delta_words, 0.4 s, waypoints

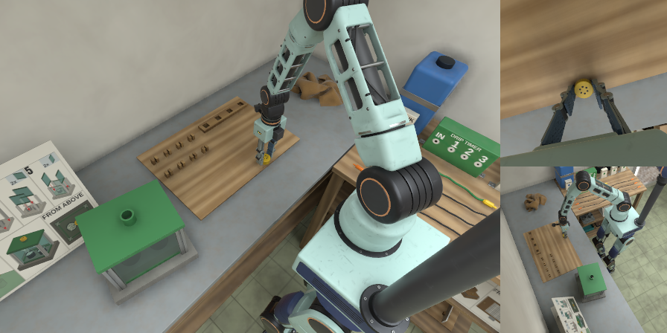R 106 836 710, 0 100 -1, 73 0 69, 40. Base. Camera 869, 5 78 62, 100 -6 0

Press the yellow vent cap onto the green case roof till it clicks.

R left 10 up 34 near 10 tipaway 0 close 14 B500500500
